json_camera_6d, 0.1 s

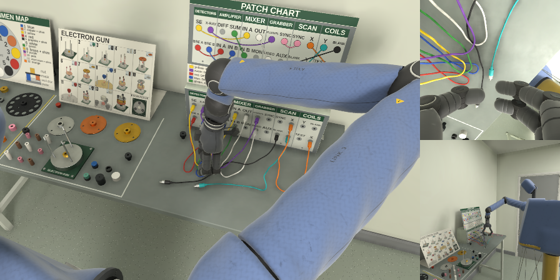R -19 78 1091, -16 68 72, 21 73 -65, 15, tips 0 -19 158, 15 17 160, -15 18 160. Base. Camera 1843, 0 -66 -75
{"arm": {"position": [-0.019, 0.078, 1.091], "rotation": [0.964, -0.044, 0.263, 0.210, 0.735, -0.645], "gripper": 0.015, "thumb": [0.000, -0.019, 0.158], "index": [0.015, 0.017, 0.160], "middle": [-0.015, 0.018, 0.160]}, "base": [0.000, 0.000, 0.000]}

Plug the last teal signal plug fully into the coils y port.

{"arm": {"position": [-0.022, 0.114, 1.131], "rotation": [0.968, -0.023, 0.250, 0.184, 0.744, -0.643], "gripper": 0.014, "thumb": [0.000, -0.019, 0.158], "index": [0.015, 0.017, 0.160], "middle": [-0.015, 0.018, 0.160]}, "base": [0.000, 0.000, 0.000]}
